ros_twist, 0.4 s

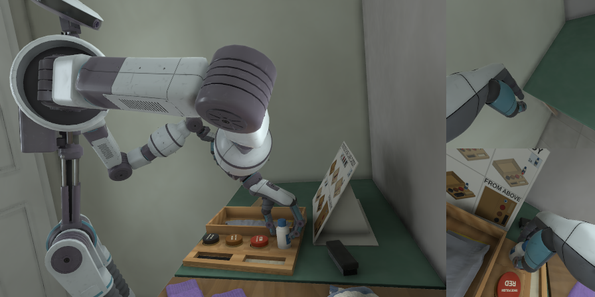R 527 -298 69, 1 1 -100, 66 -75 0, 41, tips 21 27 153, 30 88 154, 6 88 155. L 610 392 181, 0 0 -100, -95 -31 0, 0, tips 22 -44 153, 25 -72 155, 8 -54 93. Base. Camera 72 -1059 475, 36 92 -15, 92 -38 -13

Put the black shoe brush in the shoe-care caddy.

right_twist: {linear: {x: 0.005, y: -0.018, z: 0.132}, angular: {x: -0.01, y: 0.00, z: 0.14}}
right_gripper: {position: 0.047}
right_thumb: {thumb_x: 0.000, thumb_y: -0.005, thumb_z: 0.000}
right_index: {index_x: 0.000, index_y: 0.005, index_z: 0.000}
right_middle: {middle_x: 0.000, middle_y: 0.005, middle_z: 0.000}
left_twist: {linear: {x: 0.000, y: 0.000, z: 0.000}, angular: {x: 0.00, y: 0.00, z: 0.00}}
left_gripper: {position: 0.000}
left_thumb: {thumb_x: 0.000, thumb_y: 0.000, thumb_z: 0.000}
left_index: {index_x: 0.000, index_y: 0.000, index_z: 0.000}
left_middle: {middle_x: 0.000, middle_y: 0.000, middle_z: 0.000}
cmd_vel: {linear: {x: 0.000, y: 0.000}, angular: {z: 0.000}}
